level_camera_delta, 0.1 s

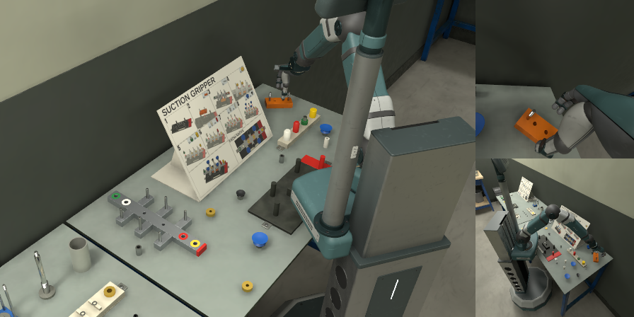R 212 1020 1709, -13 99 -1, -11 0 99, 65, tips 15 7 125, 21 88 126, 4 87 125. Base. Camera 1906, 3 62 78, 100 -5 0

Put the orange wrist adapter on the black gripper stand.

R497522499500499500494t500503500i500497500m500495500
